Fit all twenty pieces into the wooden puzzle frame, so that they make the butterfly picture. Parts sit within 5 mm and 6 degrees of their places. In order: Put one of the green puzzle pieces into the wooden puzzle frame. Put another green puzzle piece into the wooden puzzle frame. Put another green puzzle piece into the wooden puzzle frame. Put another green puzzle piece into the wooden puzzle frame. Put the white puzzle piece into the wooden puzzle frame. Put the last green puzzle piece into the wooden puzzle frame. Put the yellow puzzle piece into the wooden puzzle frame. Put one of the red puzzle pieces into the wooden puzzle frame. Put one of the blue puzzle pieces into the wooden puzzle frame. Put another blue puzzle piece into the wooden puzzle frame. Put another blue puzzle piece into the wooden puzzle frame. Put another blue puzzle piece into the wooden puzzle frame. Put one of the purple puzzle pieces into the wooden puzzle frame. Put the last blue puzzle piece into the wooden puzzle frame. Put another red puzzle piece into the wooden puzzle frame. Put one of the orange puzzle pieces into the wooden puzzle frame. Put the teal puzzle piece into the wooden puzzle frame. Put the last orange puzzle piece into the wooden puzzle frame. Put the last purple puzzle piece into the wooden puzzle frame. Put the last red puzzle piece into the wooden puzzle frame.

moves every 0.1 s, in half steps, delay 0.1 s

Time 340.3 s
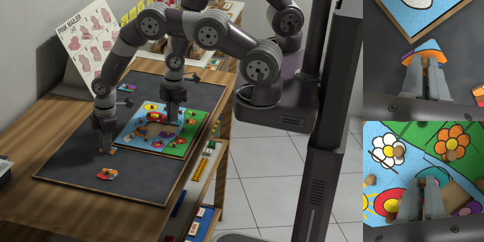C531 R499755684500600500560500420010e526633686 L448758636500600500544500410011e486642625

L502466501
L502458501
L502464499
L502482499
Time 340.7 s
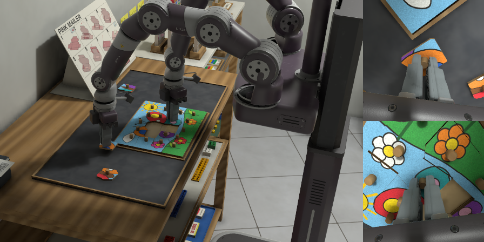C531 R499755684500600500560500420010e526633686 L448751636499600500544501410011e488636624

hold
hold
hold
R502500499500500500510
